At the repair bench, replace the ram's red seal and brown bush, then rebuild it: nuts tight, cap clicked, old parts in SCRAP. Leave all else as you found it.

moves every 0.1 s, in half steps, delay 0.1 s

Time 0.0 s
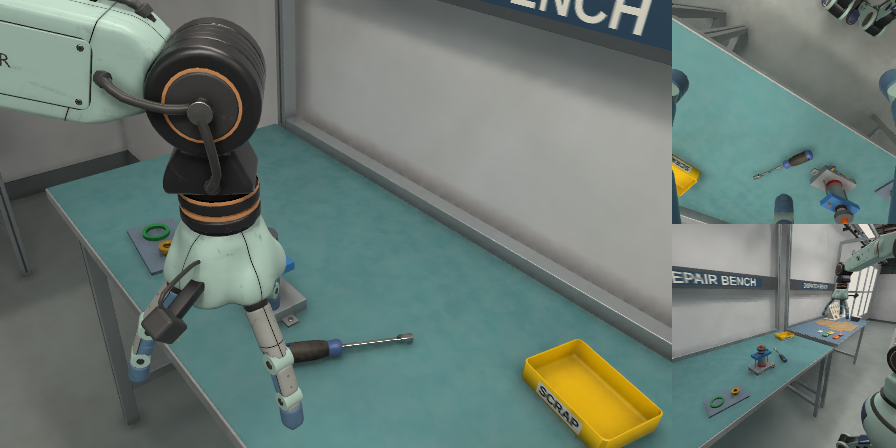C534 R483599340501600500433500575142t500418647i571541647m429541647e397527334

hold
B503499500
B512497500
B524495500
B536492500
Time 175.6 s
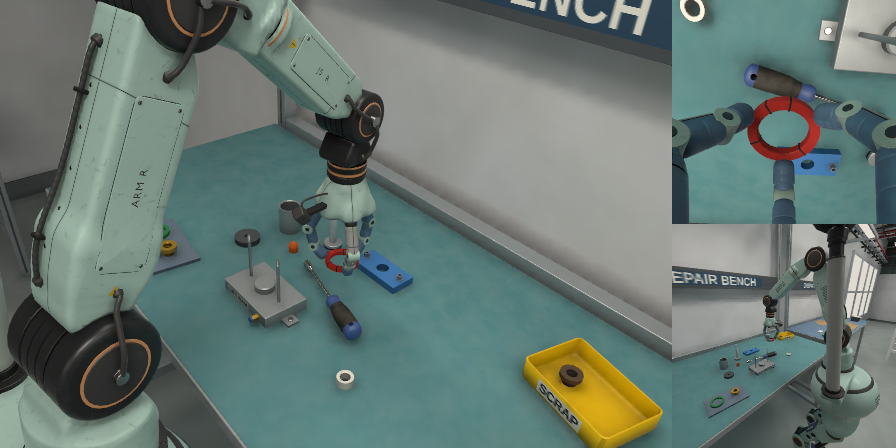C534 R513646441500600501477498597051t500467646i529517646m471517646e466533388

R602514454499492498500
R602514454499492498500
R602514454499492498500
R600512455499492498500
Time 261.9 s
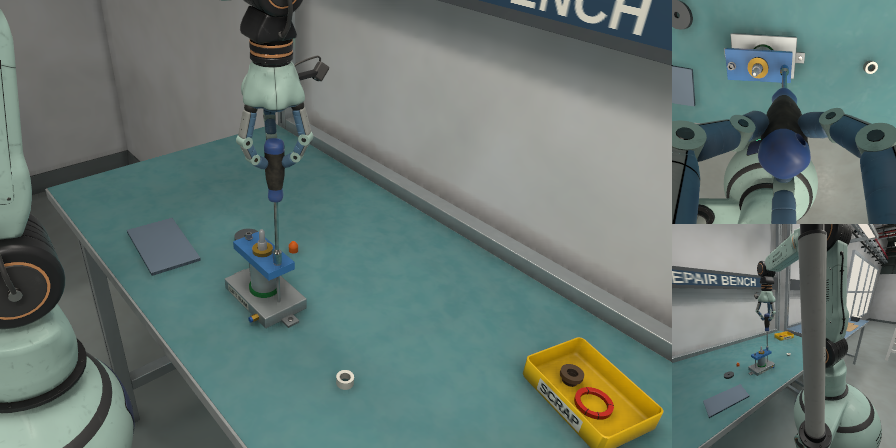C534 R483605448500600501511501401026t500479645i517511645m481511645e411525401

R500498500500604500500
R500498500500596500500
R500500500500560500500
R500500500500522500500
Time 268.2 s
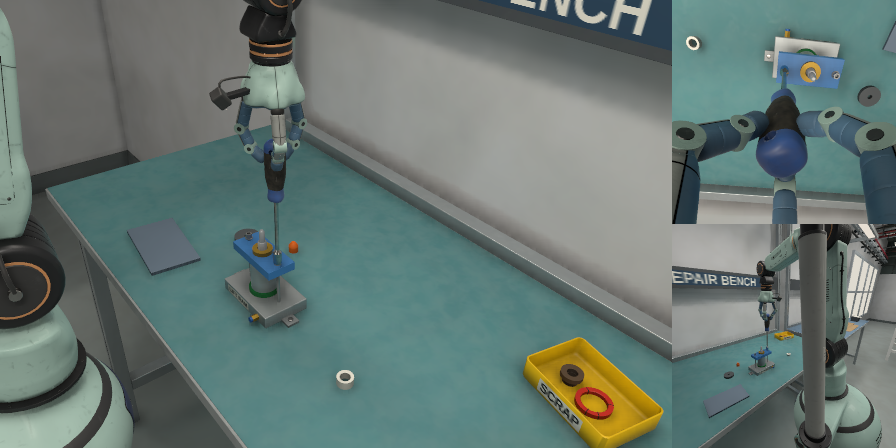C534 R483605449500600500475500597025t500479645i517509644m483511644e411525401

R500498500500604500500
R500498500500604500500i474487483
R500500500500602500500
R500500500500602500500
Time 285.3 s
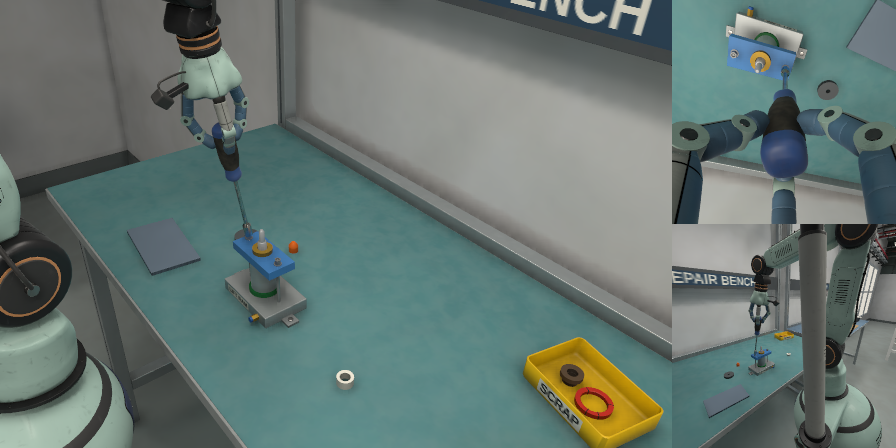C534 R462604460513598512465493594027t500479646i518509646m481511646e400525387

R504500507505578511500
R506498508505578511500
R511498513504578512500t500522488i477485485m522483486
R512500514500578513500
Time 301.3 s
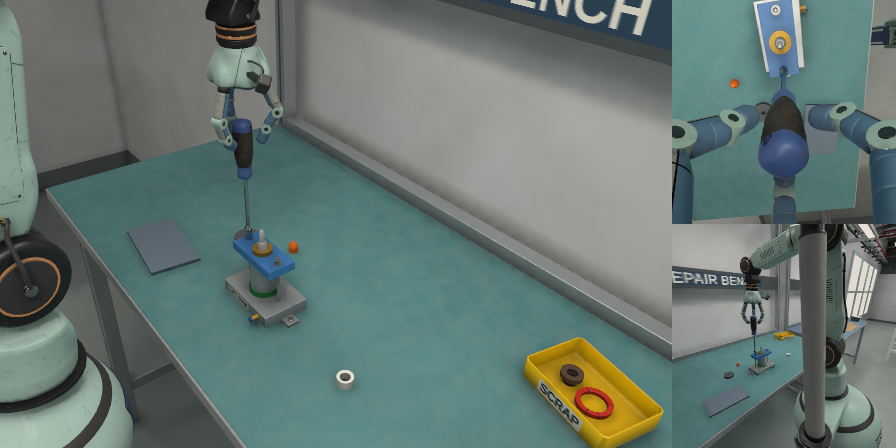C534 R468605466500600501400500499044t500470647i525515647m474515646e412525402

hold
hold
Rt500505500i496498500m509495500
hold
Rt500505500i496498500m504497500
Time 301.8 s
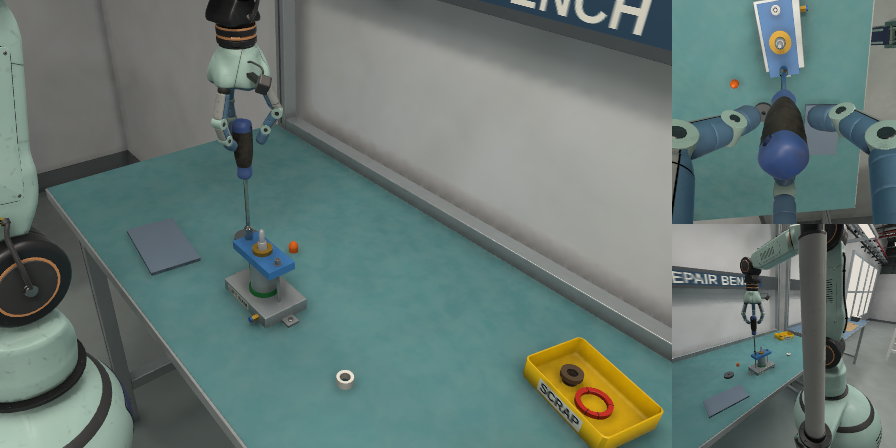C534 R468605466500600501400500499038t500473647i524514647m478513647e412525402

Rt500505500i496498500m503498500
Rt500505500i496498500
Rt500501500i499499500m501499500
Rt500509496i488492494m512493494
Rt500517491i478486487m523487486
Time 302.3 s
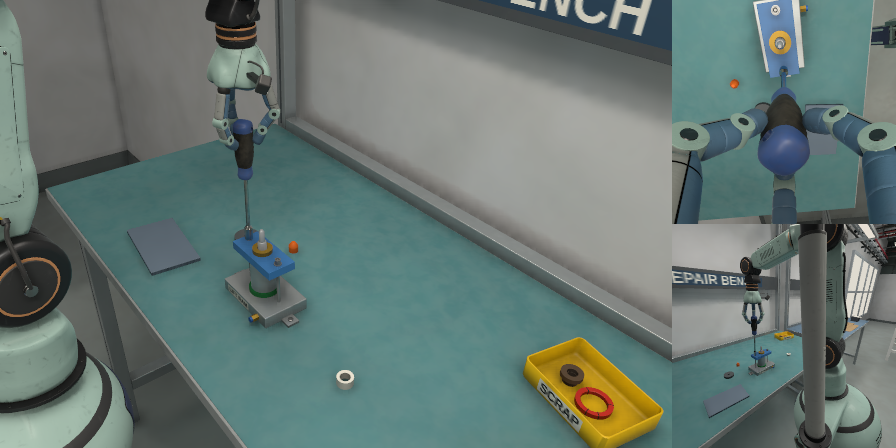C534 R468605466500600501400500499030t500477647i521513647m481511647e412525402

Rt500520489i475485484m525485483
Rt500519490i475486485m523486485
R500498500500524500500t500517492i477487487m521487487
R500498500500566500500t500515493i479488489m519488489
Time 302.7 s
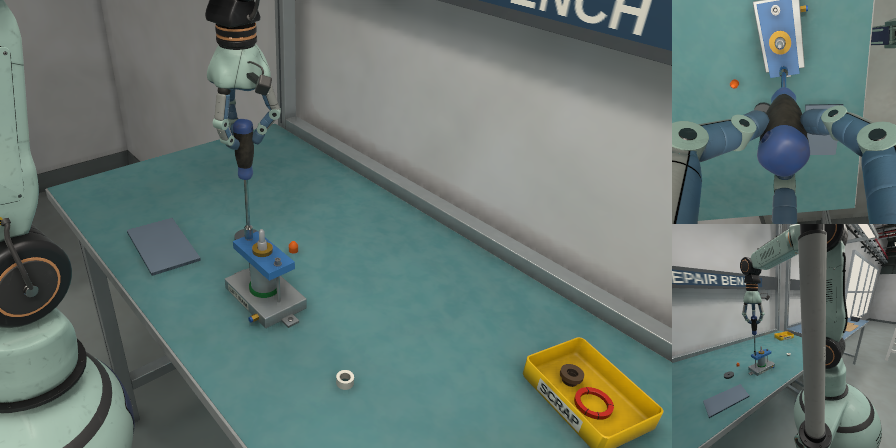C534 R468605466500600501400500501027t500479646i520511646m483510645e412525402

R500500500500596500500t500517492i477487487m521487487
R500500500500606500500
R500498500500606500500t500519490i474485484m523485485
R500498500500606500500t500522488i472484481m526484482
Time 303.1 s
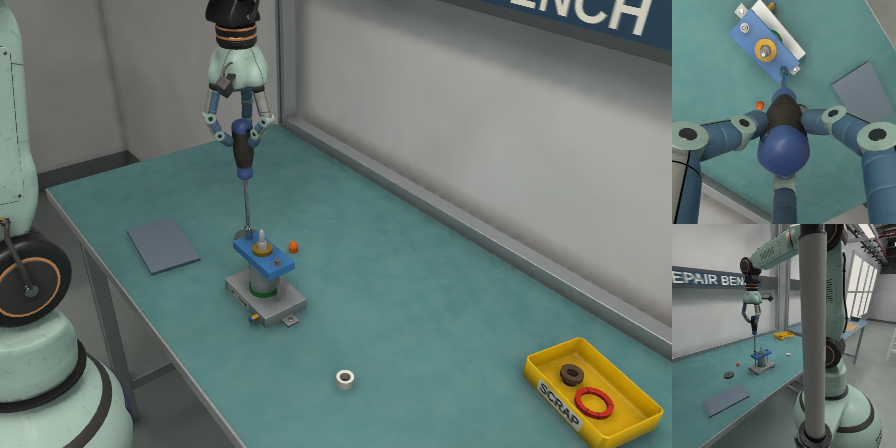C534 R468605466500600501424500565027t500479646i520511646m484510645e412525402

R500500500500606500500t500523488i470483480m527483481
R500500500500606500500
R500498500500608500500
R500498500500608500500
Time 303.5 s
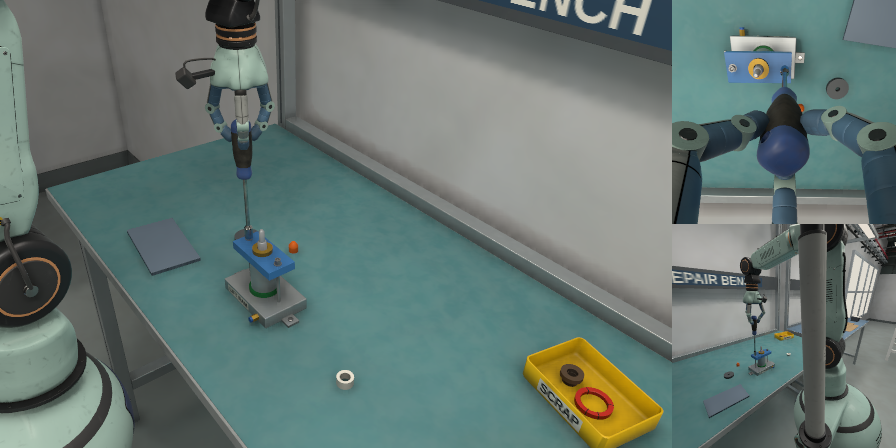C534 R468605466500600501493499600026t500479646i519511646m484510645e412525402

R500498500500606500500
R500498500500606500500
R500500500500608500500
R500500500500608500500
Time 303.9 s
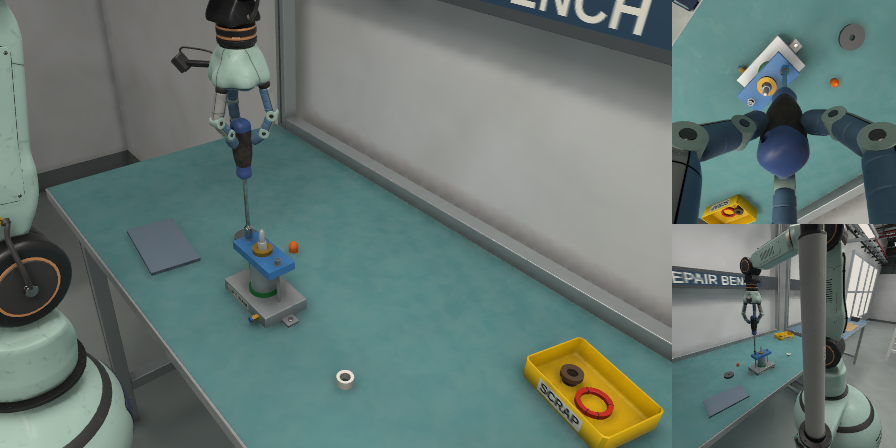C534 R468605466500600501567499574026t500479646i519511646m484510645e412525402

R500498500500606500500
R500498500500606500500
R500498500500608500500
R500498500499608498500
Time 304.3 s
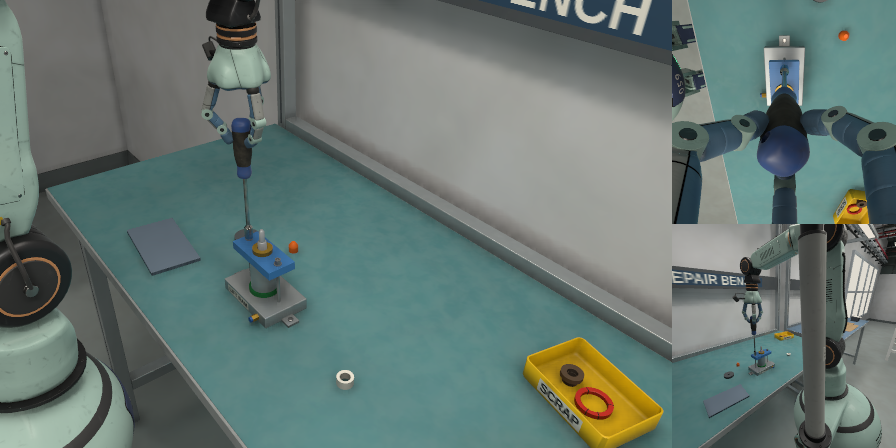C534 R468605466500600501600500504026t500479646i519511646m484510645e412525402

R500498500499608498500
R500498500500606500500
R499498498500606500500
R499500498500608500500
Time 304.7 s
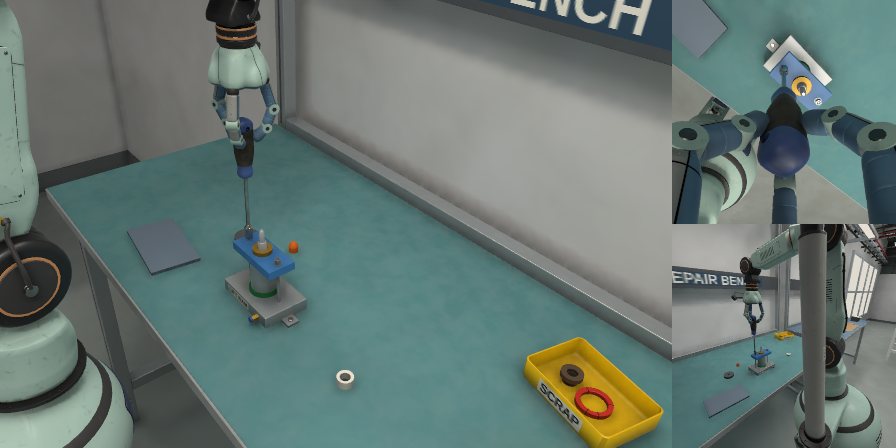C534 R468605466500600501572501431026t500479646i519511646m484510645e412525402

R500498500500606500500
R500498500500606500500
R500500500499608498500
R500500500500606500500
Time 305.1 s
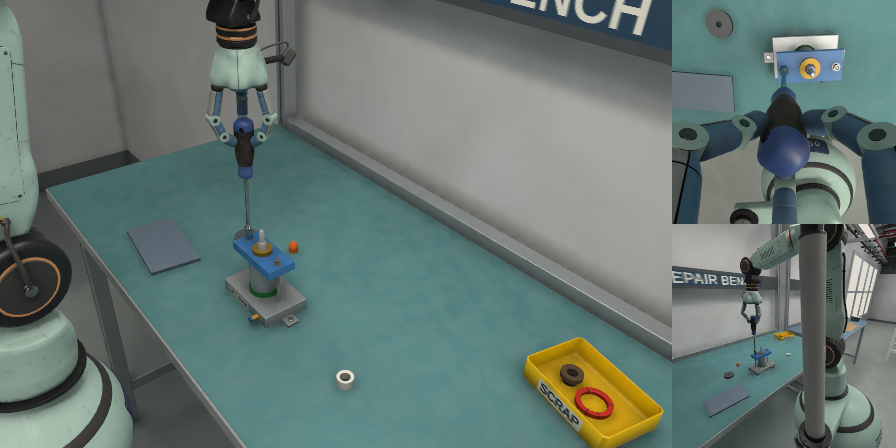C534 R468605466500600501501501400026t500479646i519511646m484510645e412525402

R500498500500582500500
R500498500498542501500
hold
Rt500517492i477487487m520486488
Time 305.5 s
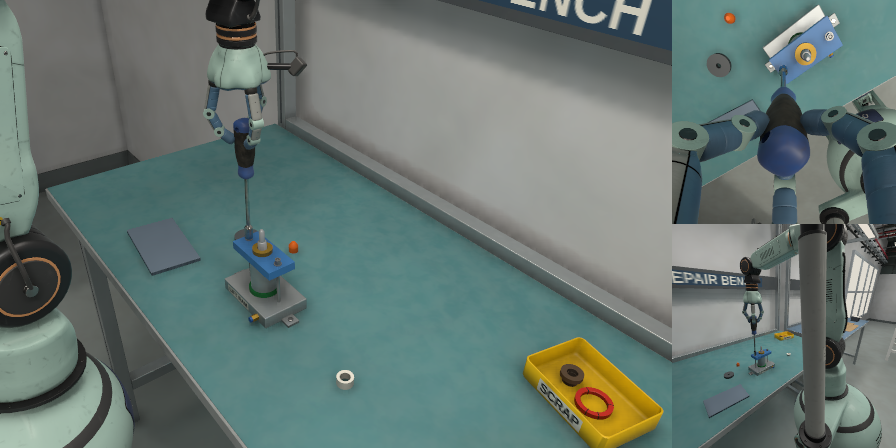C534 R468605466500600501454501411026t500479646i519511646m484510645e412525402

Rt500515493i479488489m518487489
hold
Ri479488488
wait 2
Rt500512495i484491492m515490492
Rt500504499i494497498m505497498
Rt500499500i501500500m499500500
Rt500497500i503502500m497501500
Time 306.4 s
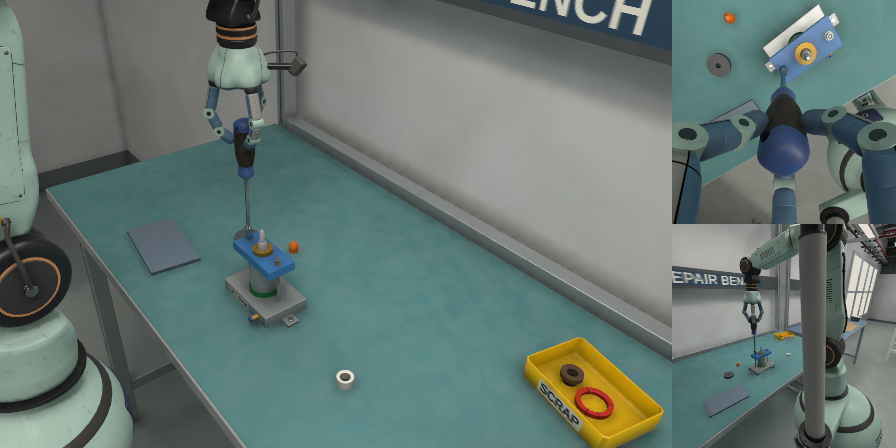C534 R468605466500600501455501411027t500478646i520512646m483510646e412525402

Rt500495500i504502500m496502500
Rt500493500i505503500m493504500
Rt500495500i503502500
hold
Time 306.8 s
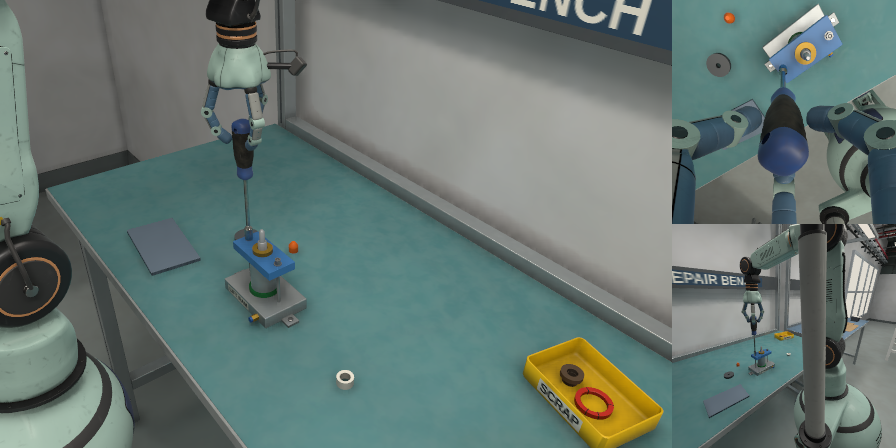C534 R468605466500600501455501411038t500473646i524514646m478513646e412525402

hold
R502502499
R502502499502492499500
R500502500502456499500
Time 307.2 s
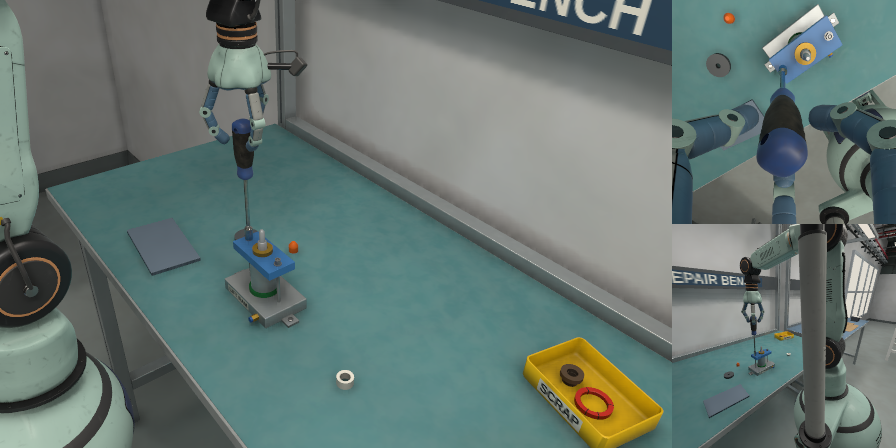C534 R468605466500600501455501411044t500470646i525515646m474515646e412525402

R499500498499416498500
R499500498499398498500
R500500500500394500500
R500500500498392501500
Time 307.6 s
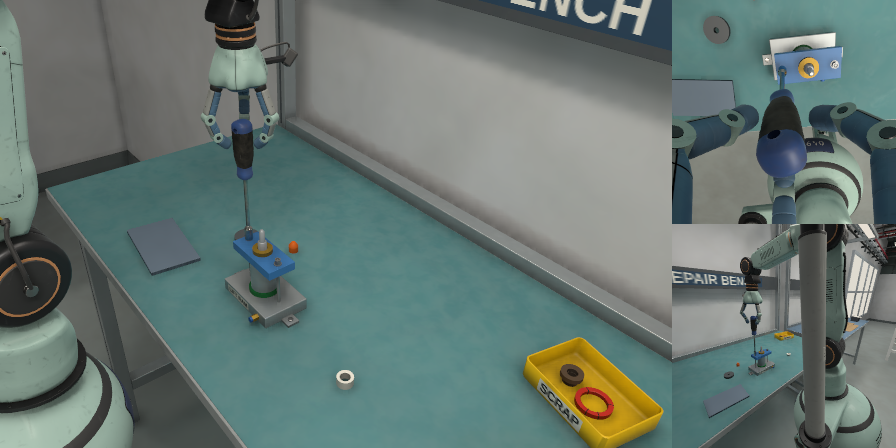C534 R468605466501600501515501401044t500470646i525515646m474515646e412525401

R500500500498394501500
R500500500500394500500
R500500500500392500500
R500500500500392500500
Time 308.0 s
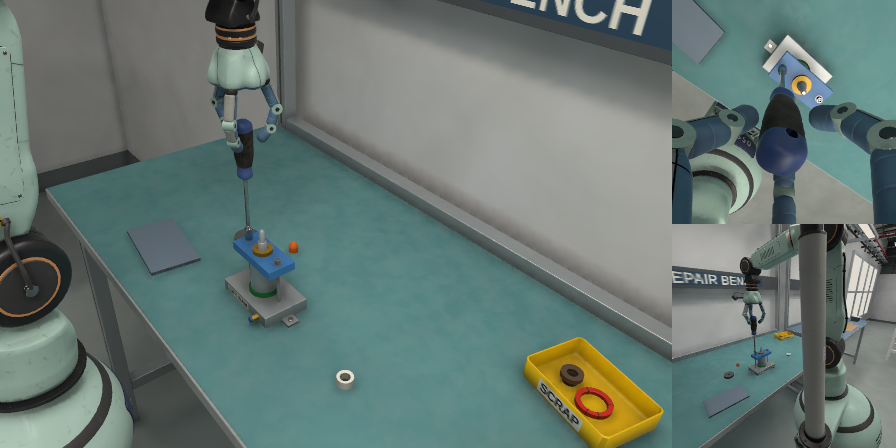C534 R468605466501600501581500442044t500470646i525515646m474515646e412525401

R500500500500392500500
R500500500498394501500
R500500500498394501500
R500500500500392500500
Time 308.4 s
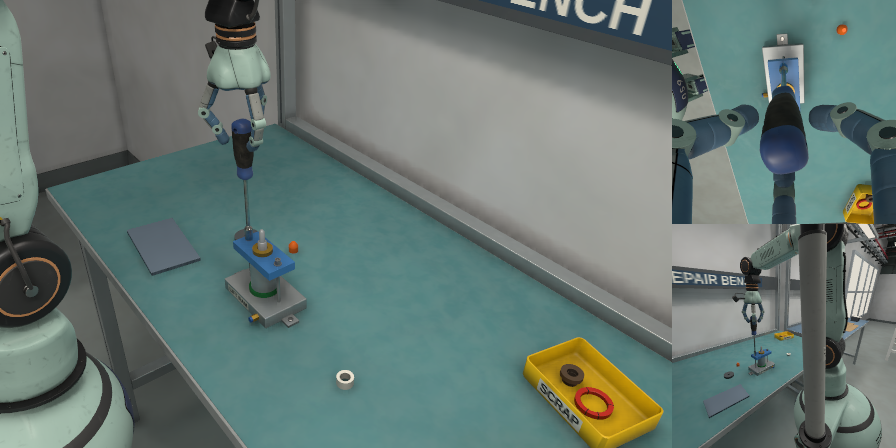C534 R468605466501600501598499518044t500470646i525515646m474515646e412525401

R500500500500394500500
R500500500500394500500
R500500500500392500500
R500500500500392500500
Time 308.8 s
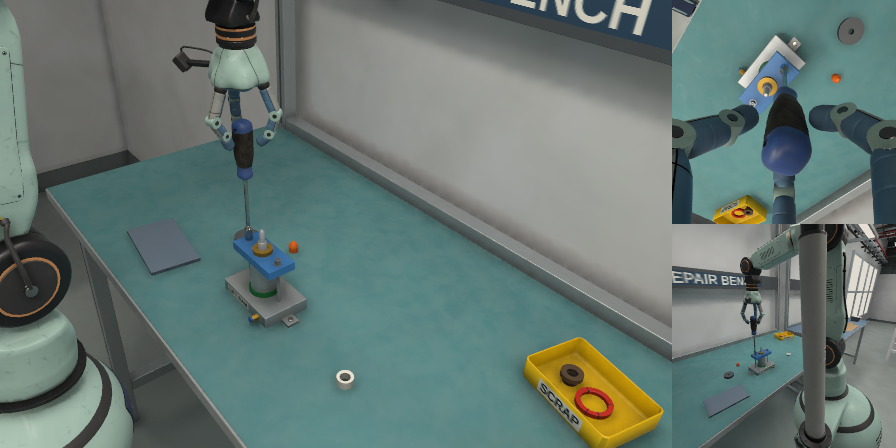C534 R468605466501600501556498583044t500470646i525515646m474515646e412525401

R500500500498394501500
R500500500498394501500
R500500500500394500500
R500500500500392500500
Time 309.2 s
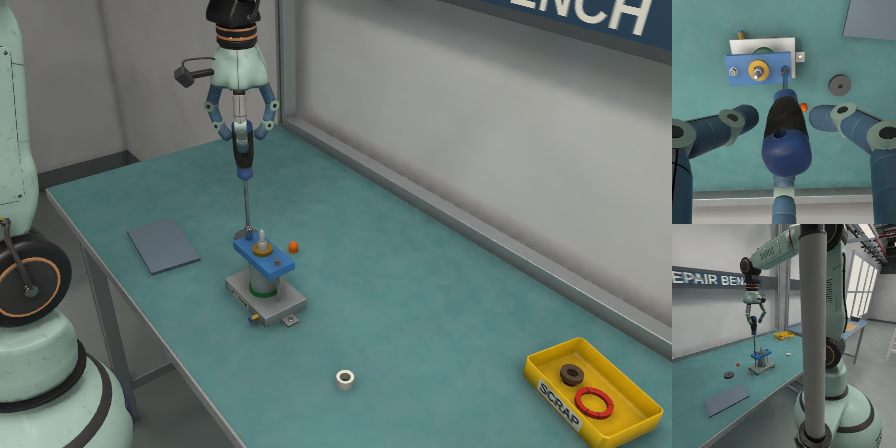C534 R468605466500600501480499598044t500470646i525515646m474515646e412525402

R500500500499392498500
R500500500499394498500
R500500500500394500500
R500500500500394500500
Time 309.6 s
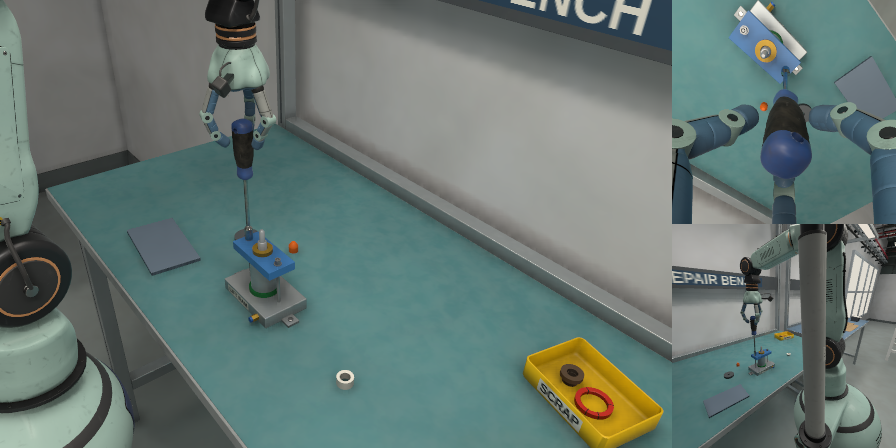C534 R468605466501600501415500553044t500470646i525515646m474515646e412525401

R500500500500400500500
R500500500500438500500
R500500500500478500500
hold
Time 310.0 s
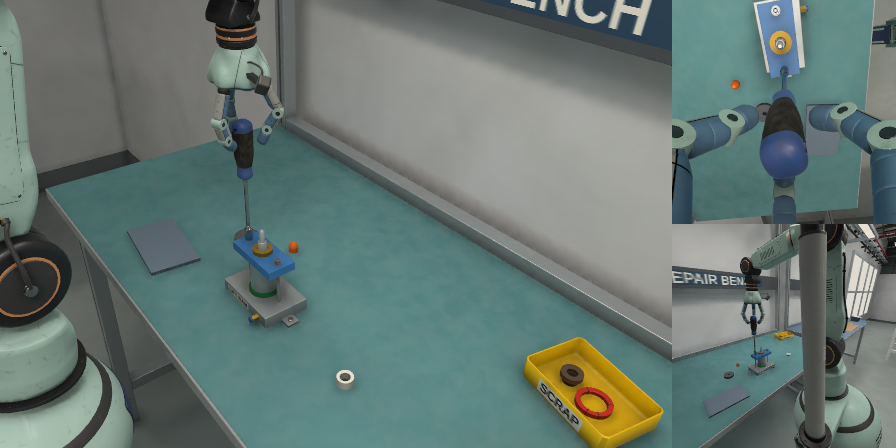C534 R468605466501600501400501498044t500470646i525515646m474515646e412525401

hold
Rt500505500i496497500m504497500
Rt500502500i498498500m502499500
Rt500510497i487492495m512493495
Rt500504500i496498500m504498500
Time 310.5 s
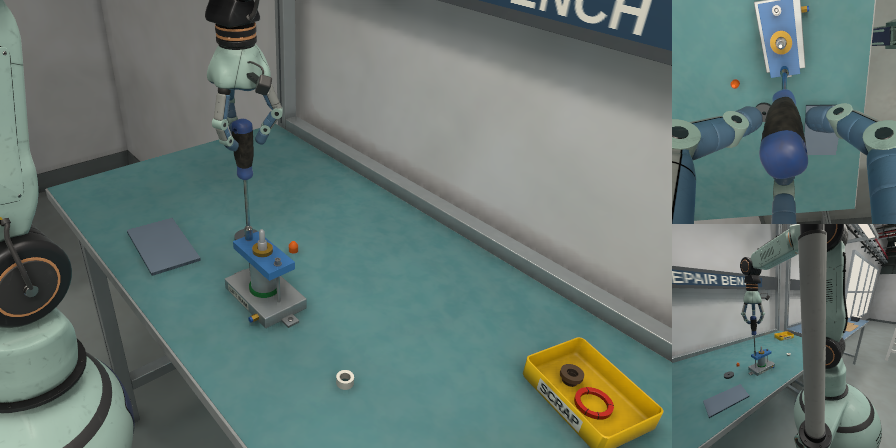C534 R468605466501600501400501498038t500473646i523513646m477513646e412525401

Ri498499501
Rt500503499i495497499m505497499
Rt500513494i482490490m517490491
Rt500522489i472484481m527484482
Rt500522489i473484481m527484482
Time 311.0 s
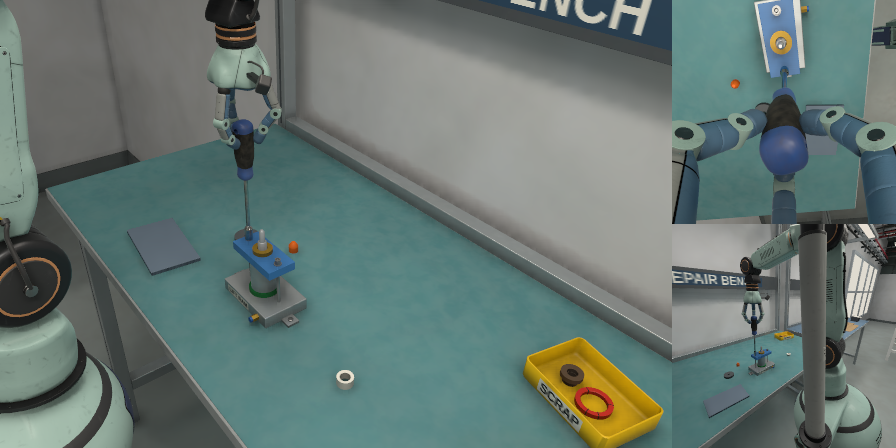C534 R468605466501600501400501498028t500477645i518510646m481511645e412525401

Rt500521489i474485482
R500498500500508500500m526485482
R500498500500544500500
R500500500500584500500
